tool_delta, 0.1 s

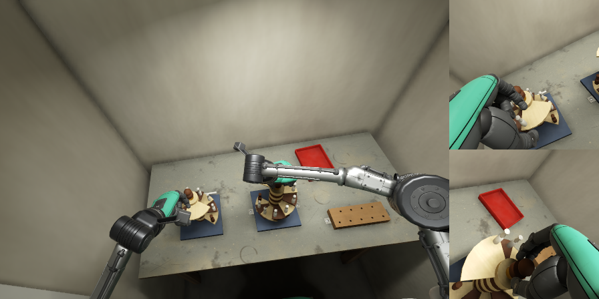R 100 669 364, 0 100 -1, 86 0 51, 25, tips 15 26 124, 23 65 125, 7 65 125, -10 43 56, -22 42 51. L -181 605 245, 26 97 3, 11 0 -99, 20, tips 15 -22 124, 15 -71 125, 6 -43 74, -10 -41 66, -21 -39 59. Base. Camera 1741, -9 79 61, 99 12 0

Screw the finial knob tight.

R500500500500500453507t500496499i500506500m500506500r500499500l500500500 L500500500500500500499t500500500i500501500m500500500r500500499l500500500 B500500500
